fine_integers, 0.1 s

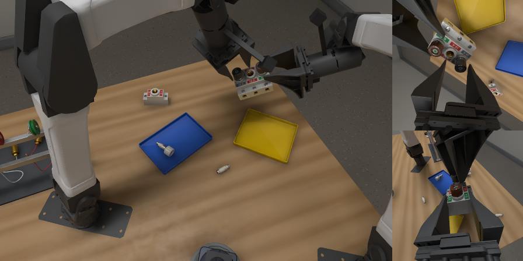R 417 -41 971, -23 90 -37, 95 29 12, 45. L 399 21 970, 35 -22 -91, -63 66 -40, 45. Camera -72 20 1400, 55 12 -83, 21 -98 0
41661,-4061,97085,-11659,-17145,-9363,4462,39901,2104,96966,-10895,26408,-5061,4548

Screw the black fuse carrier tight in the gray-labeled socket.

41703,-4111,97115,-11665,-17123,-9383,3456,39748,2246,96898,-10952,26487,-4993,2604
